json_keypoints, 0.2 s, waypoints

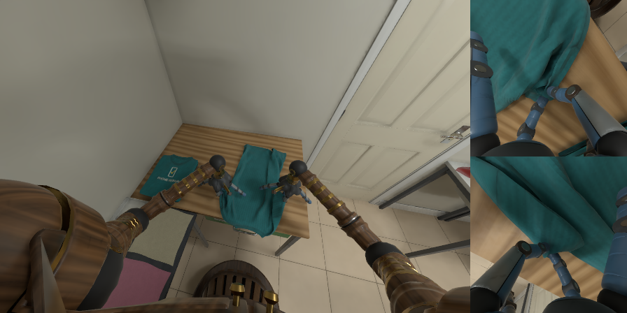R 602 -198 814, 0 0 -100, 99 -13 0, 3, tips 0 -10 178, 146 0 157, 0 13 179, -143 0 160. L 566 186 813, 0 0 -100, -100 5 0, 1, tips 0 9 178, 144 0 159, 0 -12 178, -146 0 157. Base. Head 11 49. Camera 113 14 1696, 64 12 -76, 18 -98 0
{"right": {"points": [601.9, -197.9, 934.0, 590.3, -196.9, 814.0, 613.1, -199.9, 814.0], "thumb": [0.0, -10.0, 178.2], "index": [145.8, 0.0, 157.1], "middle": [-0.1, 12.6, 179.0], "ring": [-143.4, 0.0, 160.0]}, "left": {"points": [565.9, 186.5, 933.5, 555.6, 186.9, 813.5, 576.7, 185.9, 813.5], "thumb": [0.0, 8.9, 177.7], "index": [144.1, -0.1, 159.4], "middle": [-0.1, -11.8, 178.2], "ring": [-145.6, 0.0, 157.3]}, "base": [0.0, 0.0, 0.000], "head": [0.184, 0.855]}

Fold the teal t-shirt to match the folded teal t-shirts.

{"right": {"points": [601.2, -204.8, 943.3, 590.9, -204.0, 823.4, 610.8, -206.7, 823.3], "thumb": [0.0, -1.5, 173.3], "index": [145.4, 0.0, 157.4], "middle": [0.0, 3.7, 174.2], "ring": [-147.3, 0.0, 156.0]}, "left": {"points": [566.7, 193.4, 942.2, 556.9, 193.8, 822.1, 576.8, 192.9, 822.2], "thumb": [0.0, 0.7, 173.0], "index": [146.6, -0.1, 156.9], "middle": [-0.3, -2.9, 173.3], "ring": [-145.6, 0.0, 157.2]}, "base": [0.1, -0.1, 0.000]}
